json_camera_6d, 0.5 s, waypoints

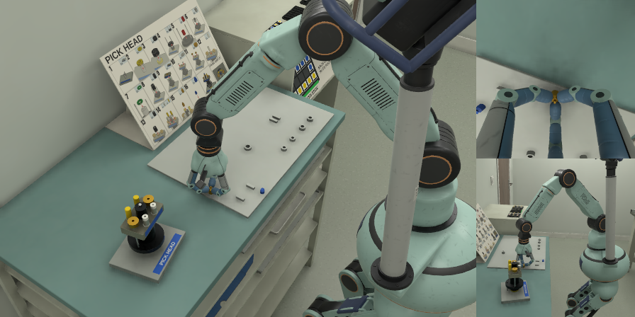R -73 84 1369, -1 71 70, -75 -47 46, 9, tips 0 -14 132, 10 6 133, -11 6 133. Base. Camera 1041, 1 -71 -70
{"arm": {"position": [-0.073, 0.084, 1.369], "rotation": [-0.659, 0.522, -0.541, -0.752, -0.468, 0.464], "gripper": 0.009, "thumb": [0.000, -0.014, 0.132], "index": [0.010, 0.006, 0.133], "middle": [-0.011, 0.006, 0.133]}, "base": [0.000, 0.000, 0.000]}

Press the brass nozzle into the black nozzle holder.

{"arm": {"position": [-0.078, 0.058, 1.335], "rotation": [-0.659, 0.522, -0.541, -0.752, -0.468, 0.465], "gripper": 0.000, "thumb": [0.000, -0.009, 0.130], "index": [0.006, 0.003, 0.129], "middle": [-0.004, 0.003, 0.129]}, "base": [0.000, 0.000, 0.000]}
